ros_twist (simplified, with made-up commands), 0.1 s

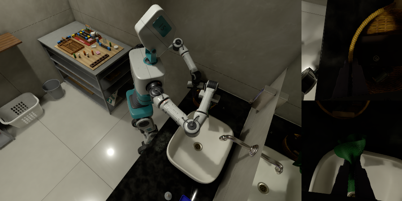R 414 -330 1043, 16 -2 -99, 68 -72 12, 12. L 468 -88 872, 12 -8 -99, 84 -53 14, 4. Base. Camera -168 -844 2007, 17 57 -80, 96 -26 1

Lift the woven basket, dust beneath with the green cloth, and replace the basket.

right_twist: {linear: {x: 0.000, y: 0.000, z: 0.000}, angular: {x: 0.00, y: 0.00, z: 0.00}}
right_gripper: {position: 0.007}
left_twist: {linear: {x: 0.000, y: 0.000, z: 0.000}, angular: {x: 0.00, y: 0.00, z: 0.00}}
left_gripper: {position: 0.001}
cmd_vel: {linear: {x: 0.000, y: 0.000}, angular: {z: 0.00}}
